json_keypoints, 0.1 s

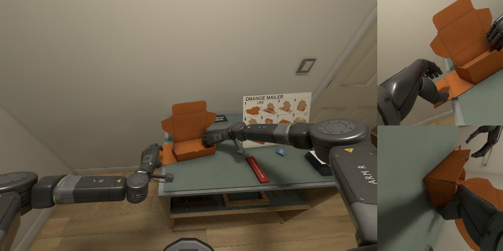R 629 -129 837, 72 12 -68, -28 95 -14, 4, tips 14 45 123, 21 65 123, 4 63 125, -12 62 121, -28 66 109. L 473 140 876, 55 -11 -83, -83 -9 -54, 52, tips 15 -13 124, 21 -80 125, 4 -80 125, -12 -81 122, -27 -83 109. Base. Head 0 38. Camera 95 0 1397, 76 0 -64, 0 -100 0
{"right": {"points": [542.0, -142.7, 918.9, 632.2, -139.8, 839.0, 625.6, -117.4, 835.8], "thumb": [14.4, 45.4, 122.5], "index": [20.7, 64.8, 123.5], "middle": [4.0, 63.2, 124.6], "ring": [-12.3, 61.9, 120.6], "little": [-27.8, 66.0, 109.1]}, "left": {"points": [406.6, 152.7, 975.1, 442.8, 136.3, 856.3, 502.6, 142.9, 895.3], "thumb": [15.2, -13.2, 124.1], "index": [21.0, -80.0, 125.5], "middle": [3.8, -79.9, 125.3], "ring": [-12.5, -81.2, 121.6], "little": [-27.4, -82.9, 109.1]}, "base": [0.0, 0.0, 0.000], "head": [-0.002, 0.664]}

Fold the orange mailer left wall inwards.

{"right": {"points": [538.9, -142.9, 906.5, 630.4, -138.0, 828.3, 624.7, -119.0, 825.4], "thumb": [19.8, 77.0, 103.3], "index": [20.5, 54.4, 121.0], "middle": [4.9, 53.6, 120.9], "ring": [-11.7, 60.0, 120.2], "little": [-27.7, 65.8, 109.1]}, "left": {"points": [375.5, 158.9, 953.2, 423.5, 150.4, 837.8, 478.6, 164.3, 882.2], "thumb": [15.3, -12.9, 124.1], "index": [20.9, -79.6, 125.5], "ring": [-12.5, -81.3, 121.7], "little": [-27.5, -83.0, 109.1]}, "base": [0.0, 0.1, 0.000], "head": [-0.003, 0.663]}
